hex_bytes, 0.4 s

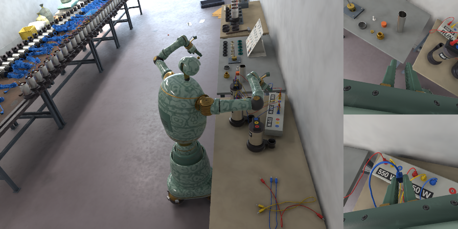R 549 1213 1714, 67 72 18, 29 -3 -96, 12. L 72 1041 2129, 63 77 11, 18 -1 -98, 20. Base. Camera 1428, -10 61 79, 99 17 0

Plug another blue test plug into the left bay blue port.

81181FC61622A039E9FFF800800800800800800D1E800800800
